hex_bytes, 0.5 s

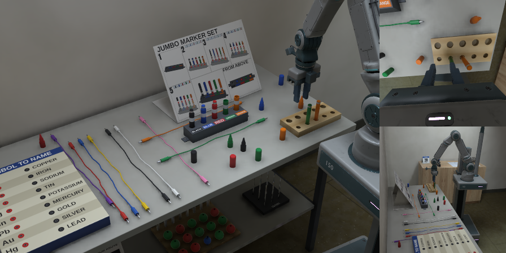R 373 918 1472, 0 100 -1, 84 1 54, 32. Base. Camera 1055, -1 58 82, 100 2 0

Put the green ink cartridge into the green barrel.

71C915836800800800B5C800800800
